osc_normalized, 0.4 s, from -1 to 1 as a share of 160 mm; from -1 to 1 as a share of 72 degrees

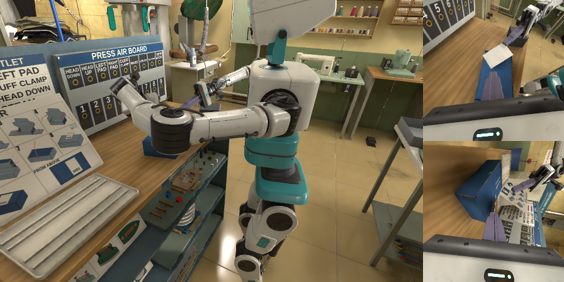R 461 -156 122, 59 73 -35, 24 25 94, 0. L 505 36 150, -5 -74 -67, -94 -19 28, 0. Base. Camera 142 832 525, 14 -86 -49, -98 -18 3

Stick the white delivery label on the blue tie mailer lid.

[0.007, 0.029, 0.080, 0.071, -0.021, 0.045, 1.00, -0.036, 0.046, 0.027, -0.102, 0.123, 0.110, 0.77, 0.000, 0.000, 0.000]
